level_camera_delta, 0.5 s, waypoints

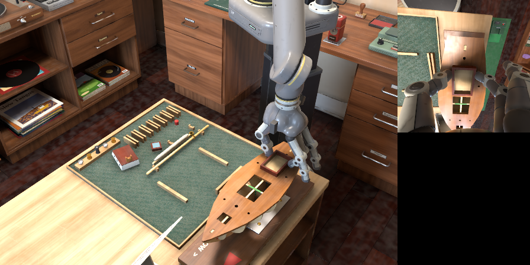R 210 821 868, 1 100 -3, 77 -3 -63, 49, tips 0 -37 176, 30 95 176, 0 35 178, -30 95 176. Base. Camera 1806, -2 64 76, 100 2 0

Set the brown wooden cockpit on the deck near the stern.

R500490501500500499514t500492500i500507496m500509500r500507496 B500500500
